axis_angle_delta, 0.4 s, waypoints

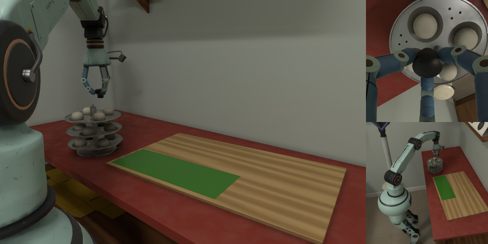R 450 493 222, 1 0 -100, -93 -38 0, 30, tips 0 -23 146, 21 12 146, -19 11 146. Base. Camera -78 -383 362, 72 64 -26, 66 -75 -1

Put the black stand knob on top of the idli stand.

position: -3.4 0.1 -1.3; rotation: -0.60 0.80 0.00 0.7; gripper: 1.5; thumb: 0.0 1.3 -0.6; index: -1.5 -1.0 -0.8; middle: 1.5 -0.9 -0.8
base: 0.0 0.0 0.0
